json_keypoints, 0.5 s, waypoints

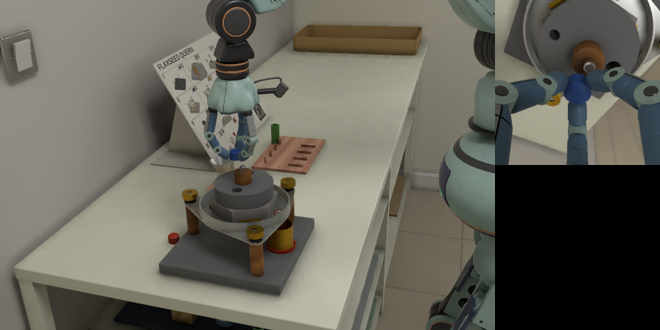R 474 316 219, 3 -2 -100, 0 100 -2, 20, tips 0 -18 146, 16 8 146, -15 9 145. Base. Camera 87 1248 647, 33 -85 -41, -94 -34 -5
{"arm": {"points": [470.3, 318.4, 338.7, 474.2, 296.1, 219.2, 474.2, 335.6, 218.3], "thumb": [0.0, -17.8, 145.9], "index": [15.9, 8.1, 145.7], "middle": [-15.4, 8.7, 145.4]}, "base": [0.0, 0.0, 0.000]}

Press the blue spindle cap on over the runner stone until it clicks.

{"arm": {"points": [454.5, 320.8, 333.6, 458.6, 304.6, 214.1, 458.6, 329.4, 213.3], "thumb": [0.0, -12.4, 143.7], "index": [9.9, 5.1, 143.7], "middle": [-8.8, 4.9, 142.5]}, "base": [0.0, -0.1, 0.000]}
